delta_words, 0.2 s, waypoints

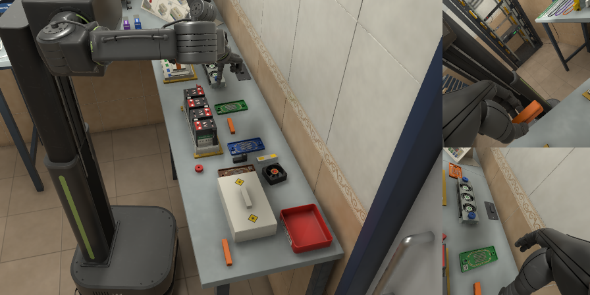R 26 786 1159, -1 100 0, 61 1 79, 80, tips 13 -7 104, 20 86 105, 5 86 106, -8 34 55, -18 33 50. L -151 798 1275, 0 100 0, 97 0 24, 13, tips 13 -27 104, 20 -52 105, 5 -52 105, -8 -34 51, -18 -33 46. Base. Camera 1886, 0 69 72, 100 -1 0

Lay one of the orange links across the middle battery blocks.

R right 13 down 10 near 14 cw 21 tipright 1 close 1t499499500i500500500m500500500r500500500l500500500 L left 1 down 1 away 1 tipaway 0 close 13t502486495i499506499m500506498r500500500l500500501 B500500500
